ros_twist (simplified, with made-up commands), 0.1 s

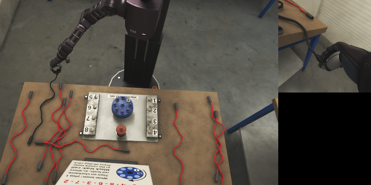R 313 -506 788, 26 8 -96, 52 -85 7, 13, tips 13 25 105, 20 52 105, 6 49 106, -8 35 48, -18 34 43. Base. Camera 919 159 2069, -44 -5 -90, -28 96 8

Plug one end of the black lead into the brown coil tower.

twist: {linear: {x: 0.007, y: 0.002, z: -0.008}, angular: {x: 0.00, y: 0.00, z: 0.00}}
gripper: {position: 0.000}
thumb: {thumb_x: 0.000, thumb_y: 0.000, thumb_z: 0.000}
index: {index_x: 0.000, index_y: 0.000, index_z: 0.000}
middle: {middle_x: 0.000, middle_y: 0.000, middle_z: 0.000}
ring: {ring_x: 0.000, ring_y: 0.000, ring_z: 0.000}
little: {little_x: -0.004, little_y: 0.012, little_z: -0.004}
cmd_vel: {linear: {x: 0.000, y: 0.000}, angular: {z: 0.00}}
